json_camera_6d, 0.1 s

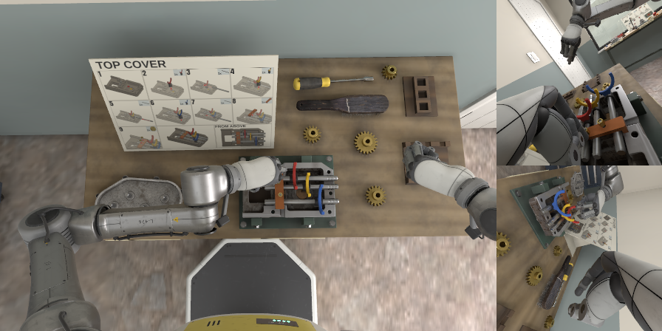R 392 -32 872, 17 -58 79, -98 -19 7, 6, tips 16 35 134, 17 67 136, 7 47 80, -11 44 71. L 68 36 969, 34 10 94, -89 37 28, 0, tips 22 -47 87, 20 -43 131, 6 -47 80, -11 -43 72. Base. Camera 1051, -1 -18 -98
{"right": {"position": [0.392, -0.032, 0.872], "rotation": [-0.110, 0.790, 0.603, -0.979, -0.189, 0.070], "gripper": 0.006, "thumb": [0.016, 0.035, 0.134], "index": [0.017, 0.067, 0.136], "middle": [0.007, 0.047, 0.080], "ring": [-0.011, 0.044, 0.071]}, "left": {"position": [0.068, 0.036, 0.969], "rotation": [0.317, 0.925, -0.210, -0.887, 0.368, 0.280], "gripper": 0.000, "thumb": [0.022, -0.047, 0.087], "index": [0.020, -0.043, 0.131], "middle": [0.006, -0.047, 0.080], "ring": [-0.011, -0.043, 0.072]}, "base": [0.000, 0.000, 0.000]}

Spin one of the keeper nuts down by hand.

{"right": {"position": [0.393, -0.033, 0.873], "rotation": [-0.110, 0.791, 0.602, -0.979, -0.190, 0.069], "gripper": 0.007, "thumb": [0.016, 0.034, 0.134], "index": [0.016, 0.067, 0.136], "middle": [0.006, 0.047, 0.080], "ring": [-0.011, 0.044, 0.071]}, "left": {"position": [0.073, 0.025, 0.972], "rotation": [0.319, 0.925, -0.208, -0.886, 0.369, 0.281], "gripper": 0.000, "thumb": [0.022, -0.048, 0.087], "index": [0.018, -0.054, 0.135], "middle": [0.007, -0.047, 0.080], "ring": [-0.011, -0.043, 0.071]}, "base": [0.000, 0.000, 0.000]}
